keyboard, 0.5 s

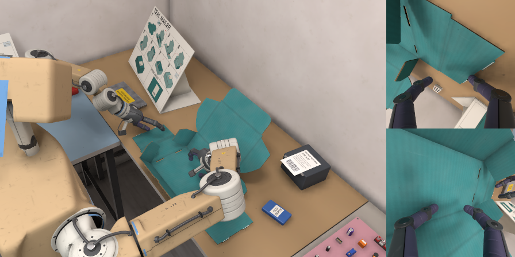R 40 984 853, -32 81 50, -52 -59 62, 50, tips 0 -33 145, 0 34 147. L -122 982 1041, 66 73 18, -69 50 52, 71, tips 0 43 146, 0 -44 147. Base. Camera 1019, 2 68 73, 100 -3 0

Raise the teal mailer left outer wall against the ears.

R> z20 L> a13 r15 w18 k28 l20 z3 thumb 0 1 1
